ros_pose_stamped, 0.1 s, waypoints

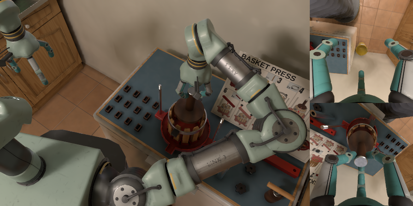R 399 -316 318, 0 0 -100, 35 94 0, 25, tips 0 -22 146, 17 10 146, -17 10 146. L 376 216 342, -1 0 -100, -28 96 0, 123, tips 0 69 147, 60 -35 147, -60 -35 146. Base. Camera -65 -316 990, 51 14 -85, 22 -97 -3
right_pose: {position: {x: 0.3993, y: -0.3163, z: 0.3181}, orientation: {x: -0.179, y: -0.984, z: 0.000, w: 0.002}}
right_gripper: {position: 0.0254}
right_thumb: {thumb_x: 0.0000, thumb_y: -0.0219, thumb_z: 0.1457}
right_index: {index_x: 0.0174, index_y: 0.0102, index_z: 0.1456}
right_middle: {middle_x: -0.0173, middle_y: 0.0098, middle_z: 0.1459}
left_pose: {position: {x: 0.3756, y: 0.2158, z: 0.3418}, orientation: {x: 0.142, y: -0.990, z: -0.001, w: 0.002}}
left_gripper: {position: 0.1231}
left_thumb: {thumb_x: 0.0000, thumb_y: 0.0692, thumb_z: 0.1468}
left_index: {index_x: 0.0602, index_y: -0.0347, index_z: 0.1468}
left_middle: {middle_x: -0.0604, middle_y: -0.0350, middle_z: 0.1463}
base: {forward: 0.0000, left: 0.0000, turn_left: 0.000}

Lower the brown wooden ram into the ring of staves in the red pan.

right_pose: {position: {x: 0.3982, y: -0.3154, z: 0.3177}, orientation: {x: -0.179, y: -0.984, z: -0.001, w: 0.001}}
right_gripper: {position: 0.0107}
right_thumb: {thumb_x: 0.0000, thumb_y: -0.0012, thumb_z: 0.1356}
right_index: {index_x: -0.0057, index_y: -0.0054, index_z: 0.1297}
right_middle: {middle_x: 0.0068, middle_y: -0.0047, middle_z: 0.1299}
left_pose: {position: {x: 0.3757, y: 0.2166, z: 0.3416}, orientation: {x: 0.140, y: -0.990, z: -0.001, w: 0.000}}
left_gripper: {position: 0.1233}
left_thumb: {thumb_x: 0.0000, thumb_y: 0.0694, thumb_z: 0.1468}
left_index: {index_x: 0.0607, index_y: -0.0344, index_z: 0.1466}
left_middle: {middle_x: -0.0611, middle_y: -0.0349, middle_z: 0.1465}
base: {forward: 0.0000, left: 0.0001, turn_left: 0.000}
